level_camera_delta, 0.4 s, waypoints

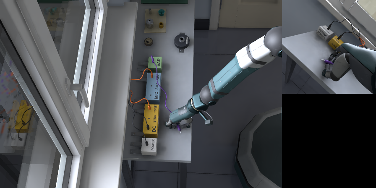R 25 1771 829, -5 99 -9, -100 -5 -5, 9, tips 18 30 106, 18 64 108, 6 44 74. Camera 1766, -6 87 49, 100 7 0

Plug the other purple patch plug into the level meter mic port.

R500503500500500500496t500504501i501495500m500500500
